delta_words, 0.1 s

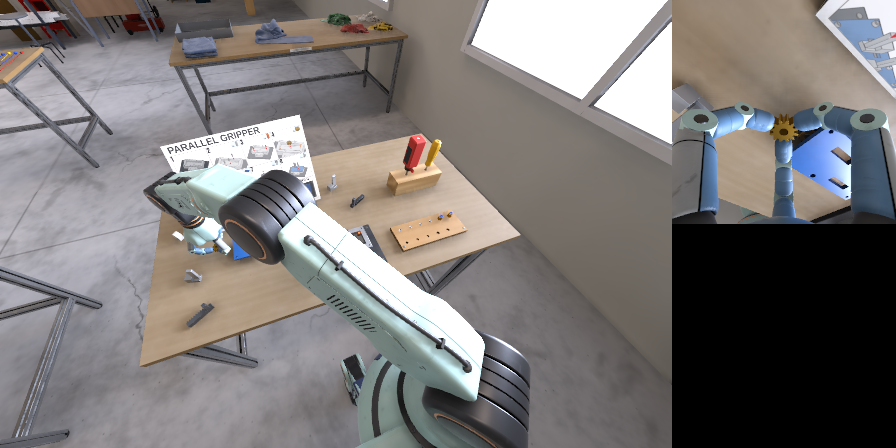R -373 623 351, 0 100 0, 85 1 53, 22, tips 0 -19 132, 17 9 132, -16 9 132. Base. Camera 658, 0 81 58, 100 0 0

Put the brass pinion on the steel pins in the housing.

R right 35 up 12 away 1 ccw 2 close 15t500504498i496498497m504497497 B500500500
